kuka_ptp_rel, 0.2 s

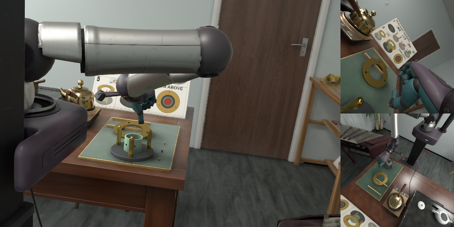R joints 66 86 65 109 9 -40 -101, 626 -106 888, 44 -20 -88, 89 22 40, 25, tips 17 19 106, 16 75 107, 6 44 74, -10 40 66, -21 39 60. Torso joints 736. Camera -585 -377 1271, 95 14 -28, 18 -98 11

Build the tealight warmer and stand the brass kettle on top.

PTP_REL {A1 -2.66, A2 2.82, A3 1.50, A4 -1.86, A5 1.09, A6 -7.25, A7 3.59}
GRIP(24.5)
